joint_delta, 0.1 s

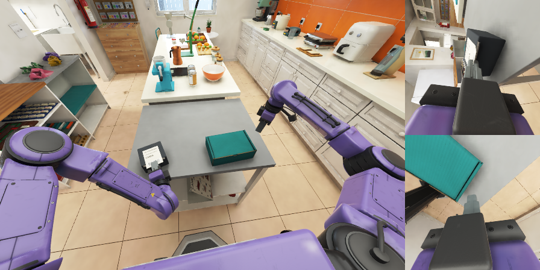R joints 75 63 113 87 -50 -118 14, 539 -371 1007, -1 14 -99, 74 -66 -10, 0. L joints 105 16 39 130 -109 -133 107, 461 149 945, 91 28 -29, -28 -9 -96, 0. Torso joints 782. Base. Head -10 49. Camera 126 -13 1495, 65 -11 -75, -17 -99 0

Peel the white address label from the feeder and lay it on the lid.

R500501500500501500500500 L500498509512520490509499 B500500500
